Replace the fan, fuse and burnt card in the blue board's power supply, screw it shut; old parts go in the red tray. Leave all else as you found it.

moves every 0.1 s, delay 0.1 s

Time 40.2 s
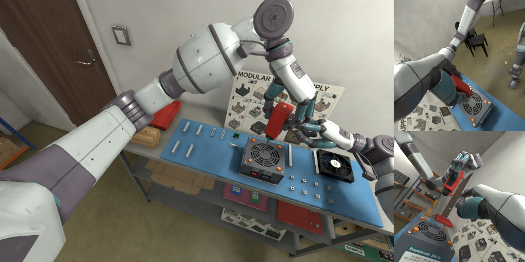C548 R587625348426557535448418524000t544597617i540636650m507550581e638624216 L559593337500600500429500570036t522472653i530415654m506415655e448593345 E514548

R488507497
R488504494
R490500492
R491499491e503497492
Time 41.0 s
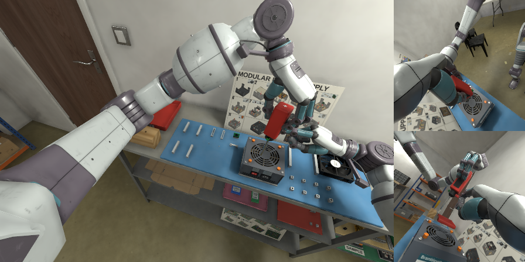C548 R579627343426557535448418525000t544596617i539635650m507550580e638625211 L558593337500600500429500570036t522472653i530415654m506415655e448593345 E514548

R500500500
R506501506
R510501511
R512500513
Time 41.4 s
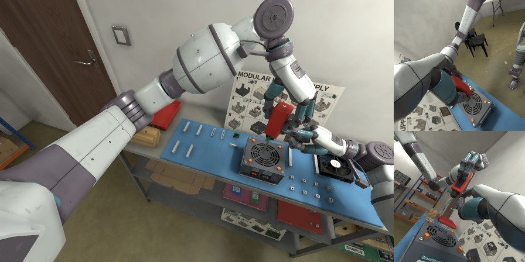C548 R581627344426557535448418524000t544596617i540636649m507550580e638625212 L559593337500600500429500570036t521472653i530415654m505416655e448593345 E514548

R511500511
R506501506
hold
hold
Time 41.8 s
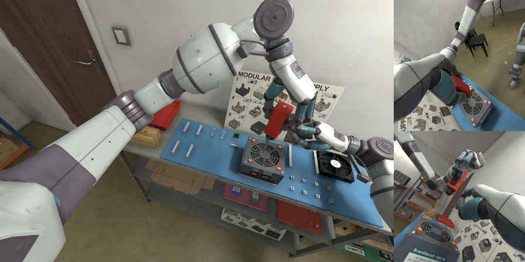C548 R584627347426557535448418524000t544596617i540636649m507550580e637625215 L559593337500600500429500570036t521472653i530415654m505416655e448593345 E514548

hold
R509498501498502497500
R519497502496505495500e515482494 L500499500500499500500
R530495504494508492500 L499499500500495500500
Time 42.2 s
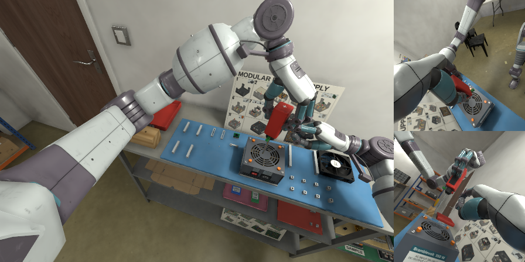C548 R586627348428560535446420526000t544596617i540636649m507550580e638624215 L559593337500600500429500570036t521472653i530415654m505415655e448593345 E514548

R536496504493509489500 L498500499500490501500
R540494505492510488500 L495501498501485500500
R541493506492511488500e524463492 L494501498501482500500
R540494506492511488500e523463493 L493501499500480500500
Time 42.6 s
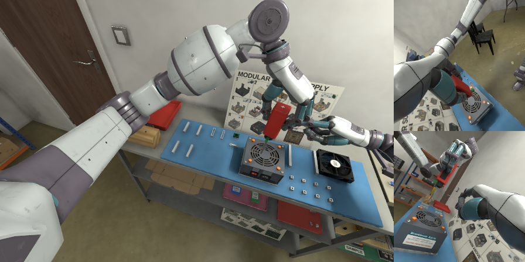C548 R604625350444574537440433544000t544596617i540636649m507550580e649609211 L557593337500600501417499555036t521472653i530415654m505415655e442595345 E514548

R539494506493510488500e520464494 L494501499500480500500e480502498
R536496505493509489500 L494502498501480499500e480502498
R532495505494508490500 L495500498501481499500
R524498503495506492500 L494501498500480500500
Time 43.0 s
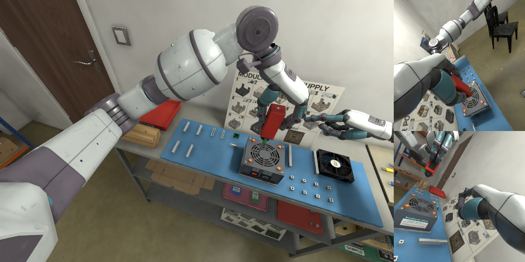C548 R618624352459584535437446557000t544596617i540636649m507550580e655599210 L555594337500600501406499533036t521472653i530415654m505415655e436595344 E514548

R516498503497505494500 L494501499501480500500
R509498502 L494501499501480500500
L494502498501480500500
L495501498501480500500
